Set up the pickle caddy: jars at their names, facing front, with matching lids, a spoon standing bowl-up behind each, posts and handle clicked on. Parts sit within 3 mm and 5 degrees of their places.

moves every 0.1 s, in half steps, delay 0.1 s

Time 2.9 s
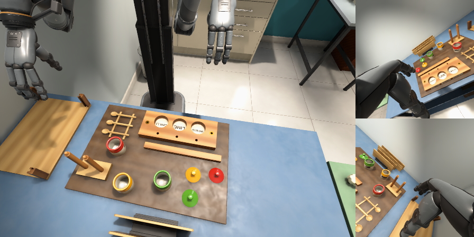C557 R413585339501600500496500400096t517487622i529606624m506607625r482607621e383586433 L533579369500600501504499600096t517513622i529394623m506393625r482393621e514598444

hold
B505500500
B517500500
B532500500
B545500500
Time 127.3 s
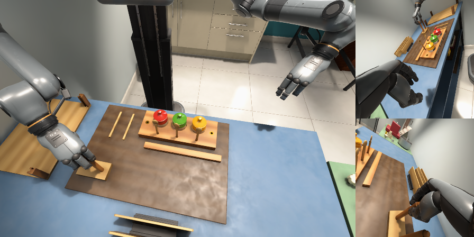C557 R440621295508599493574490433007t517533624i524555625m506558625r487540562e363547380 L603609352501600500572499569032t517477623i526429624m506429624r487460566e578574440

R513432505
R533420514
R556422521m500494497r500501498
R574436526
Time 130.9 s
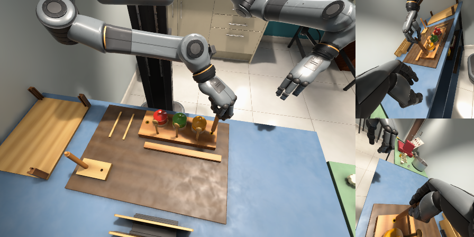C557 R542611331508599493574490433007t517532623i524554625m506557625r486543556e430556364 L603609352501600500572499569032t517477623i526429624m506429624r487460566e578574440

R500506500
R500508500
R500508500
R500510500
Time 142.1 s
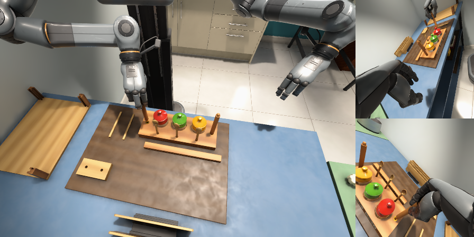C557 R477612343500600493513493401006t517534623i524554624m506559624r487542557e382562373 L603609352501600500572499569032t517477623i526429624m506429624r487460566e578575440

hold
hold
R498500499503500499500
hold
R496502498503500499500
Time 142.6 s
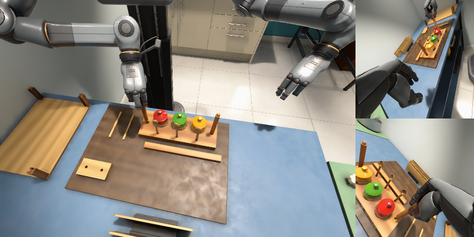C557 R476612343500600494513494401006t517534623i524554624m506559624r487542557e381562373 L603609352501600500572499569032t517477623i526429624m506429624r487460566e578575440

hold
R498506499
R500508500
R500510500
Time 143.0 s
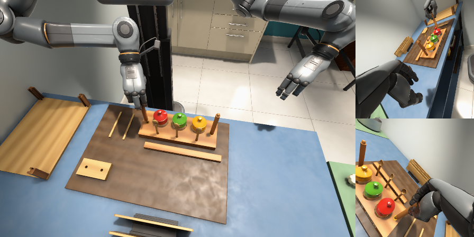C557 R476614343500600495513495401006t517534623i524554624m506559624r487542557e381562374 L603609352501600500572499569032t517477623i526429624m506429624r487460566e578575440

R500510500
R500512500
R500512500
R500510500
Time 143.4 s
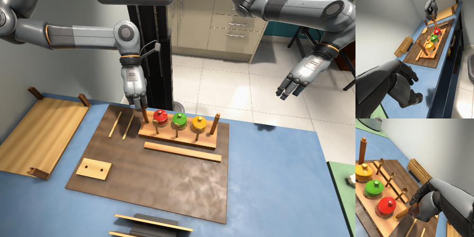C557 R476616343500600495513495401006t517534623i524554624m506559624r487542557e381563374 L603609352501600500572499569032t517477623i526429624m506429624r487460566e578575440

R500510500
hold
R499502502
hold
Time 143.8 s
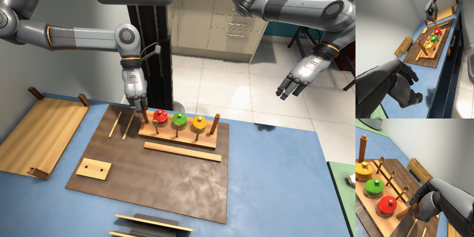C557 R476617343500600495513495401006t517534623i524554624m506559624r487542557e381564375 L603609352501600500572499569032t517477623i526429624m506429624r487460566e578574440

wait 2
R500502500t502520493i499491497m500490495r500501500e500494496
Rt503529487i499486494m500485492
R500504500
R500506500t504530486i499486494m500483491
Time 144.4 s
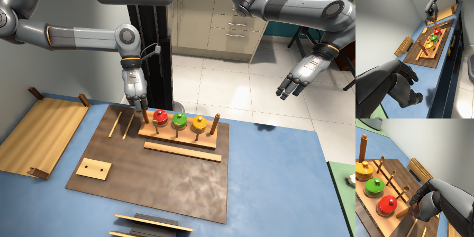C557 R476618343500600495513495401003t517535623i524552624m506559624r486543557e381563374 L603609352501600500572499569032t517477623i526429624m506429624r487460566e578575440

R500508500m500482491
R500510500i499488495
R497514501
R497516501
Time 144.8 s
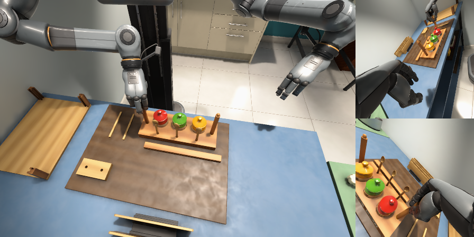C557 R476618343500600494513494401002t517536623i524551624m506560624r486543557e382563374 L603609352501600500572499569032t517477623i526429624m506429624r487460566e578574440

R496518498
R496520498
hold
hold
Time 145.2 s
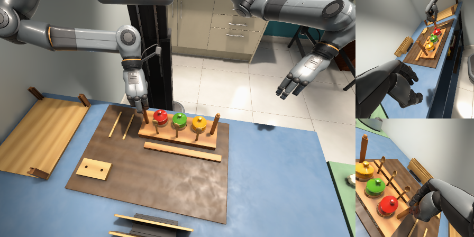C557 R477619343501600494514494401000t517537622i524548623m506560624r486543557e382564375 L603609352501600500572499569032t517477623i526429624m506429624r487460566e578575440

Rt503527488i499489495r500500499
R494516500
R494514500t502520492i499492496m500485493 L497496497t500502500i500498500m500498500
R496508500t501507498i500498499m500495498r500500501 L490474494500498500500
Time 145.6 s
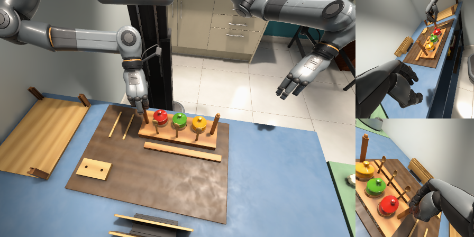C557 R477619343501600494514494401000t517537622i523547623m506560624r486543556e382564375 L603609352500600500572499569032t517477623i526429624m506429624r487460566e578575440

R498502499t500499500i500501500m500501500r500500501 L477452487501496498500
R498500499t500499500i500502500m500501500 L449448473503490497500
Rt500499500i500503500m500501500 L421460459503486497500
Rt500498500i500503500m500502500 L409480452503484497500
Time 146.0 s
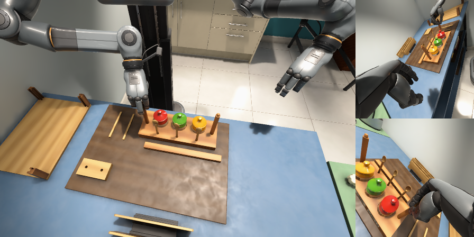C557 R477619343500600495513495401004t517535623i524549623m506562625r486543557e382564374 L593600347502600502567497574035t517479623i526427624m506427625r487460566e578574440

R496496498t500494500i501509501m500505500r500499501 L406494451503482497500
R496474498t500487500i502519501m500512499r500499505 L404502450503482497500
R494448498t500487501i503528501m500512500r500499505e493478491 L404506450503482497500
R477434493501508498500m500507500r500499505e481472492 L406508451503482499500
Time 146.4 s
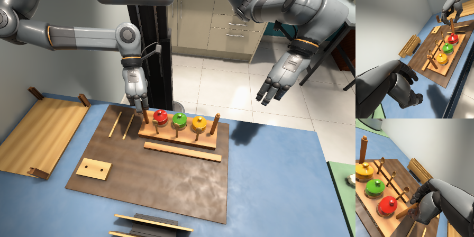C557 R476615343500600495513495401022t517527623i525561624m506570624r487542560e382563374 L575599337504600505558493581035t517479623i526427624m506427625r487460566e577577437

R454434486503516499500i501508500m500501500r500499505 L406510451504482500500
R428452480504524500500i500498501r500499504 L406510451505482498500
R412472473506528500500r500499503 L406508451503482497500
R405490472506530500500m500499500e445478529 L405514453503482499500e474520442
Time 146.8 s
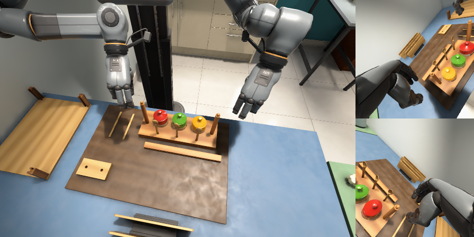C557 R462603339500600497497497400037t517520624i526574625m506574624r487540566e372557377 L552602326505599510545489589035t517479623i526427624m506427625r487460566e574580424

R411500475504530502500e451478530 L407520453504482500500e467522439
R427512479504526502500e463486526 L411526453504482500500
R445520482504518500500 L414532452503484499500
R468522489502510501500 L417542455503484499500
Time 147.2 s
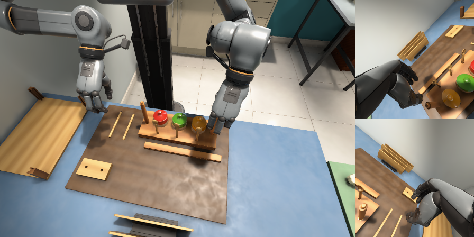C557 R446605334500600501478501402036t517520624i526573625m506573624r487540566e363554383 L532607316505599514533485593035t517479623i526427624m506427625r487460566e566585411

R486520497500504500500 L420552459503484499500
R496514500500502500500 L427566462503486499500
L437576468503488499500
L452584474502490501500
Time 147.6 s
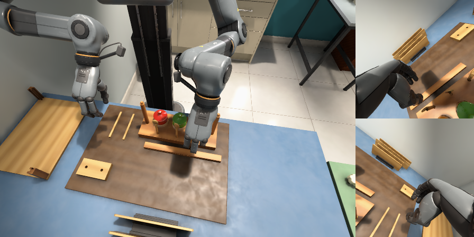C557 R444608334500600501476501403036t517520624i526573625m506573624r487540566e362554385 L515621308504598518522482596035t517479623i526427624m506427625r487460566e556588402

L464590481502494501500
L479584489500496500500
L491570496
L498552499
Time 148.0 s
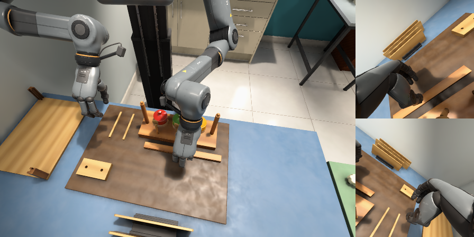C557 R444608334500600501476501403036t517520624i526573625m506573624r487540566e362554385 L510636305504598519519481596035t517479623i526427624m506427625r487460566e550590401

L501532503
L502516501
hold
hold
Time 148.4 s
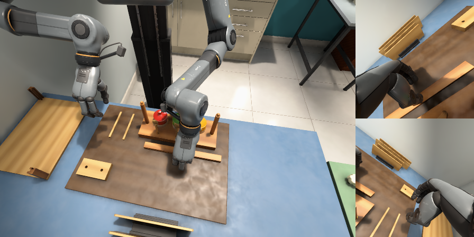C557 R444608334500600501476501403036t517520624i526573625m506573624r487540566e362554385 L510643305504598519519481596035t517479623i526427624m506427625r487460566e549591402

hold
Lt498512500i500503501m500503501
Lt498513500m500504500
Lt498512500m500504500
Lt499508500i500504500m500505499
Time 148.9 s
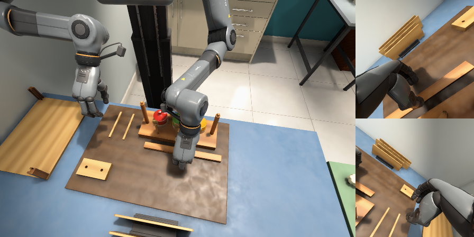C557 R444608334500600501476501403036t517520624i526573625m506573624r487540566e362554385 L510643305504598518519481596043t515489623i526430625m506430625r487460566e549591402

Lt499505500i500505499m500505499
Lt499504500i500505499m500505499
Lt499504500i500505499m500504499
Lt499504500i500504499m500504499
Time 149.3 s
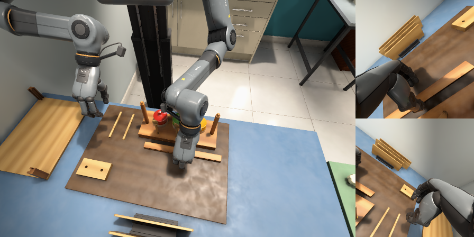C557 R444608334500600501476501403036t517520624i526573625m506573624r487540566e362554385 L510643305504598519519481596044t514496624i525435624m506436624r487460566e549591402

Li500504499m500504499
Lt500503500i500504500m500504500
Li500503500m500504499
Li500504500m500504499
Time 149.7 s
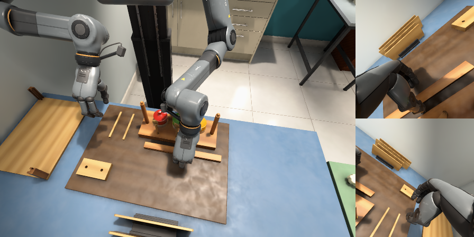C557 R444608334500600501476501403036t517520624i526573625m506573624r487540566e362554385 L510643305504598519519481596043t514499624i525440624m506441623r487460566e549591402

L500502500i499507498m500507498
L496512498i499507498m500507498
L495524496502500501500i499508498m500507498
L497530497i499506498m500505498
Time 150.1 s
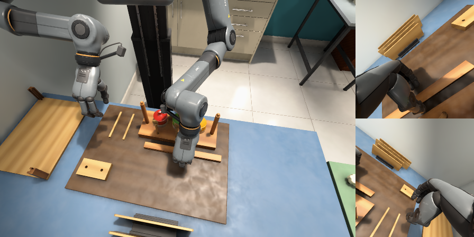C557 R444608334500600501476501403036t517520624i526573625m506573624r487540566e362554385 L509644305504598519519481596036t514500624i524447622m506447621r487460566e548591402

L499530497
L498524499
L498514499
L500506500
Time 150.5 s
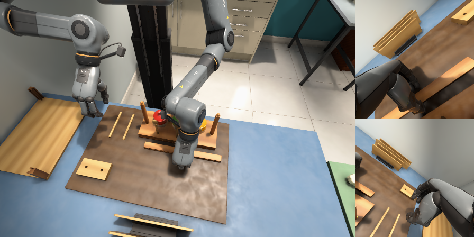C557 R444608334500600501476501403036t517520624i526573625m506573624r487540566e362554385 L509651304504598520519480596032t514500624i524452621m506451619r487460566e547592401

hold
hold
Lt503481500i500502498m500502498
Lt503479500
Lt504476499
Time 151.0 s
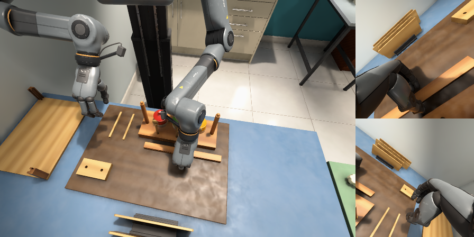C557 R444608334500600501476501403036t517520624i526573625m506573624r487540566e362554385 L509651304503598519519480596029t514498624i524452620m506452619r487460566e547592401

Lt504477497i500502499
Lt504477496i500505498m500503498
Li499507497m500505496
Lt503480497m500508495
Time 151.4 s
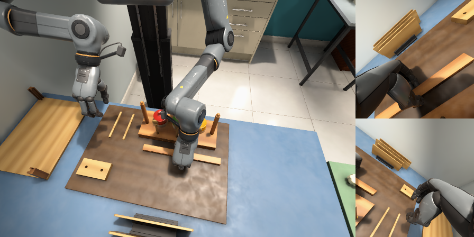C557 R444608334500600501476501403036t517520624i526573625m506573624r487540566e362554385 L509651304504598519519480596019t516485624i524450620m506450619r487460566e547592401

Lt502482498m500508495
Lt502484499i499508496
hold
hold
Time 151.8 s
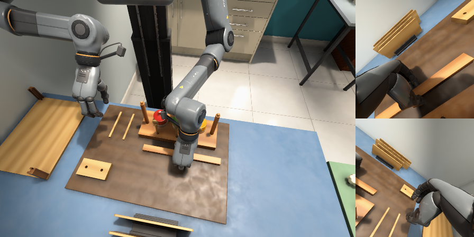C557 R444608334500600501476501403036t517520624i526573625m506573624r487540566e362554385 L509651304503598519519480596019t516486624i524451620m506451619r487460566e547592401

L499472502
L498440504
L498414504
L498402510501500498500
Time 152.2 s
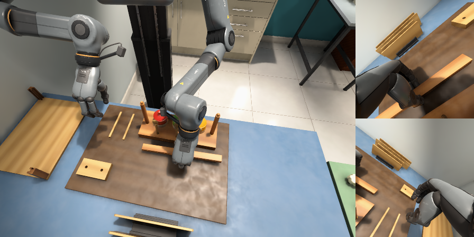C557 R444608334500600501476501403036t517520624i526573625m506573624r487540566e362554385 L509645304503598519519481596019t517486625i524451620m506451618r487460566e548591401

L497396518
L496396526
L495402539
L494410552
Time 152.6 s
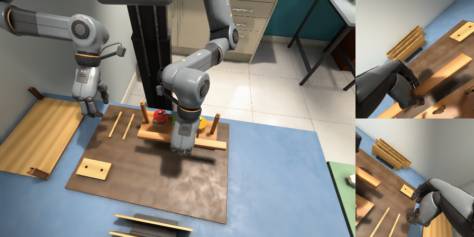C557 R444608334500600501476501403036t517520624i526573625m506573624r487540566e362554385 L508620309504598519519481596019t517486625i524451620m506451618r487460566e551590401

L493424566
L491438576
L491456574
L494476562
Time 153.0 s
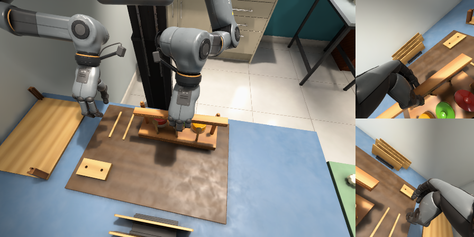C557 R444608334500600501476501403036t517520624i526573625m506573624r487540566e362554385 L507605323504598519519481596019t517486625i524451620m506451618r487460566e554591408

L495498539
L497512518
L500512506
L499506502
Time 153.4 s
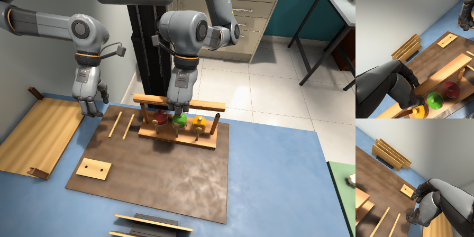C557 R444608334500600501476501403036t517520624i526573625m506573624r487540566e362554385 L506605331504598519519480596019t517486625i524451620m506451618r487460566e554592412

hold
hold
hold
L503504499498500504500
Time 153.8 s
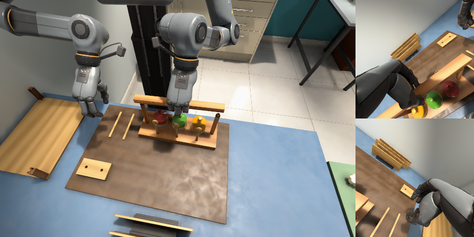C557 R444608334500600501476501403036t517520624i526573625m506573624r487540566e362554385 L506605331504598519519480596019t517486625i524451620m506451618r487460566e554592412

L506508500498502506500
L506510502498504506500
L504508502498504506500
hold
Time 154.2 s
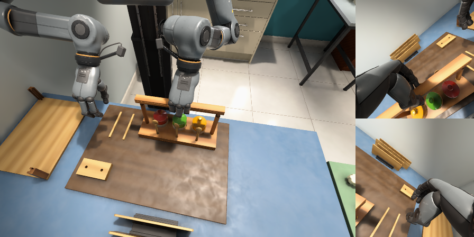C557 R444608334500600501476501403036t517520624i526573625m506573624r487540566e362554385 L507607331501598518521482596019t517486625i524451620m506451618r487460566e555592415

L502502501499500502500
L500500500
hold
hold
hold
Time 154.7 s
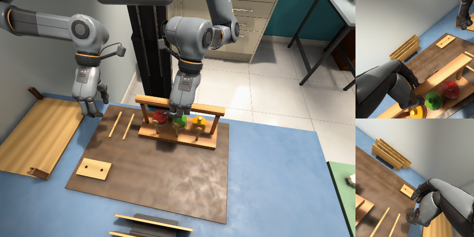C557 R444608334500600501476501403036t517520624i526573625m506573624r487540566e362554385 L507608331500598517522483596019t517486625i524451620m506451618r487460566e555592416

hold
L500500500498500499500
L500502500
L500506500
L500508500
L500508500
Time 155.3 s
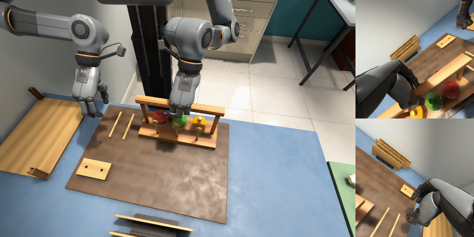C557 R444608334500600501476501403036t517520624i526573625m506573624r487540566e362554385 L507609331500599517522484596019t517486625i524451620m506451618r487460566e555592417

L500508500
L499508502
L499506502
L500506500
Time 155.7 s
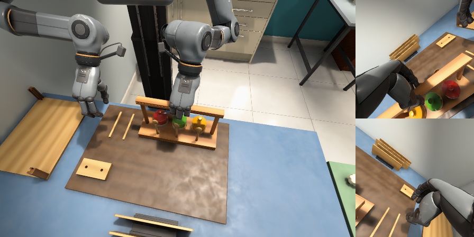C557 R444608334500600501476501403036t517520624i526573625m506573624r487540566e362554385 L507610331500599517522484596019t517486625i524451620m506451618r487460566e555592418

L500504500
hold
hold
Lt497515499i500497502m500494504
Lt496517498m500492504
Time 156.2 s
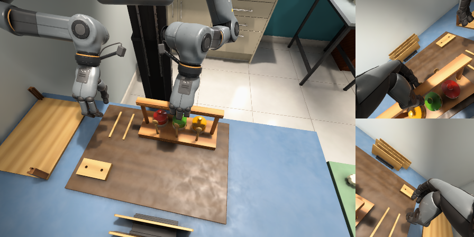C557 R444608334500600501476501403036t517520624i526573625m506573624r487540566e362554385 L507611331500599517522484596019t517486625i524451620m506451618r487460566e555592418

Li500496502m500492504
L500500500t498510498i500497502m500496503
Lt500499500m500501501
Lt501495501i500500501m500502501
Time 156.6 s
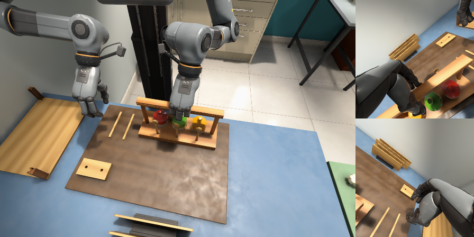C557 R444608334500600501476501403036t517520624i526573625m506573624r487540566e362554385 L507611331500599517522484596042t513503623i524446623m506443623r487460566e555592418

Lt501493501i500499501m500501501
Lt501495500m500500501
hold
hold
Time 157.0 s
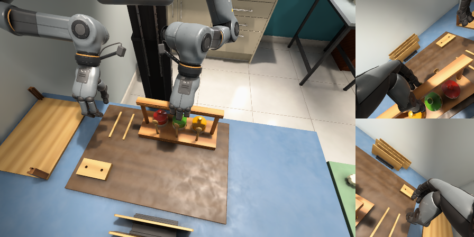C557 R444608334500600501476501403036t517520624i526573625m506573624r487540566e362554385 L507611331500599517522484596034t514495623i524445624m506444624r487460566e555592418

Lt500499500
hold
L500498500
L500484500
L501470503
L501468509496500500500
L502474516489498500500
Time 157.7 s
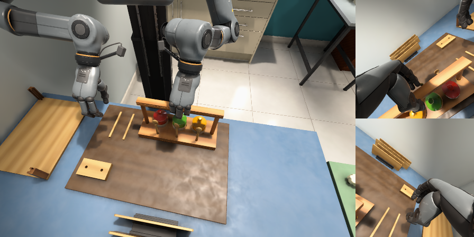C557 R444608334500600501476501403036t517520624i526573625m506573624r487540566e362554385 L507607331500599516522484596034t514495623i524445624m506444624r487460566e556592417

L502486522483498500500
L502496527481498499500
L504504523485496500500
L502508516489498500500
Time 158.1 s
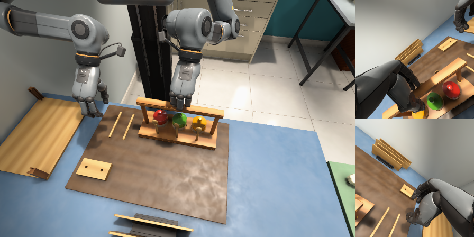C557 R444608334500600501476501403036t517520624i526573625m506573624r487540566e362554385 L508605336500600504520496598034t514495623i524445624m506444624r487460566e558592427

L500510506
L499510502498500499500
L500510500
L500510500
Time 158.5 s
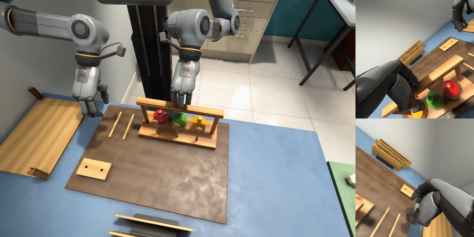C557 R444608334500600501476501403036t517520624i526573625m506573624r487540566e362554385 L508607337500600500520500598034t514495623i524445624m506445624r487460566e558591431

L500510500
L499512502i500498501
L499516502m500500501
L500520500
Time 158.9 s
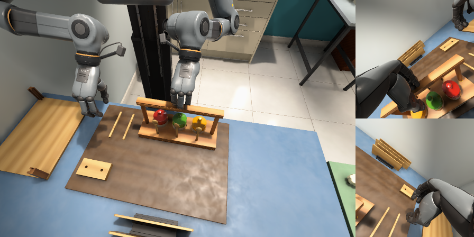C557 R444608334500600501476501403036t517520624i526573625m506573624r487540566e362554385 L508607337500600499520501598033t514495623i524446624m506445624r487460566e558591431

L501522503i500497501m500500501
L501524503i500495502m500499502
L501524503i501493502m500498502
Li501492502m500497502
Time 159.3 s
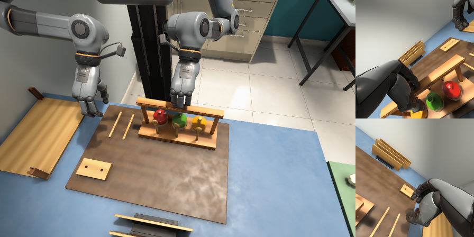C557 R444608334500600501476501403036t517520624i526573625m506573624r487540566e362554385 L508607336500600498520502598031t514495623i524448624m506447624r487460566e558591432

Li501491503m500495503
Li501491503m500494503
L501518503i501494502m500496502
L504486500i500498500m500499500
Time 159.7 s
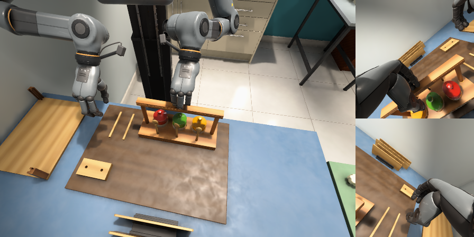C557 R444608334500600501476501403036t517520624i526573625m506573624r487540566e362554385 L508607337500600499520501598033t514495623i524446624m506445625r487460566e558591432

L510450496t500501500i500500499m500501499
L536428486i500498499m500497499
L559434487t501504500i501484500m500485500
L565454490t502508500i502476501m500475501
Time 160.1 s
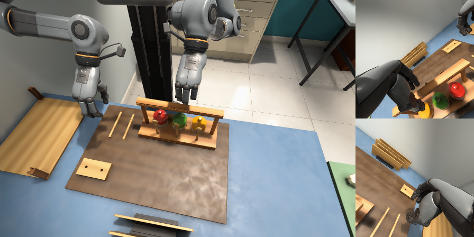C557 R444608334500600501476501403036t517520624i526573625m506573624r487540566e362555385 L513597335500600500520500598036t514496623i524444624m506443624r487460566e559591427

L558468491t502512500i503472501m500473501
L542478493i502479500m500479500
L526486495t501504500
L512494496t501499500
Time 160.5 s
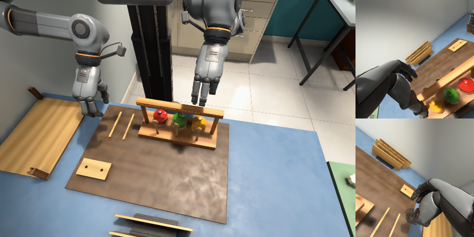C557 R444608334500600501476501403036t517520624i526573625m506573624r487540566e362554385 L524590333499600500520500598079t516508623i527412625m506412625r487460566e562589425

Lt500496500i500498500m500498500
Lt500496500
Lt500496500
Lt500496500
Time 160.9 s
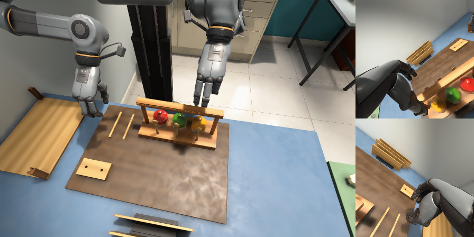C557 R444608334500600501476501403036t517520624i526573625m506573624r487540566e362554385 L525590333500600501520500598076t517502624i528410625m506410625r487460566e563589425

Lt500495500
Lt500495500
hold
hold
hold
